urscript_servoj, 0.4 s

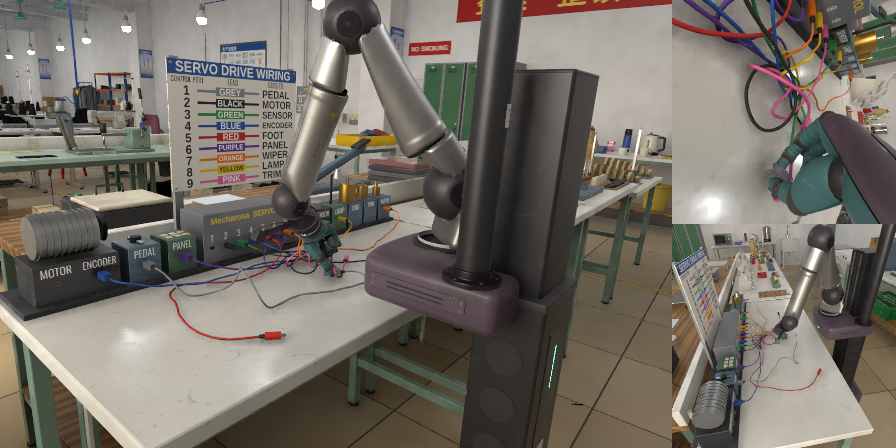R joints -46 36 -16 126 134 -49 -73, 345 23 25, -36 -34 -87, 69 -72 0, 2, tips 15 35 124, 16 59 125, 7 45 63, -10 43 56, -22 41 51. Torso joints 640. Base. Camera -340 811 403, 63 -74 -25, -75 -66 4
servoj([-0.7978, 0.6315, -0.2777, 2.1912, 2.3353, -0.8564, -1.2655])
rq_move(251)
set_thumb([0.015, 0.035, 0.124])
set_index([0.016, 0.059, 0.125])
set_middle([0.007, 0.045, 0.063])
set_ring([-0.010, 0.043, 0.056])
set_little([-0.022, 0.041, 0.051])
set_torso([0.640])
set_base([0.000, 0.000, 0.0000])

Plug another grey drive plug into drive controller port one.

rq_move(255)
set_thumb([0.017, 0.053, 0.117])
set_index([0.019, 0.041, 0.117])
set_ring([-0.010, 0.043, 0.055])
set_little([-0.021, 0.041, 0.051])
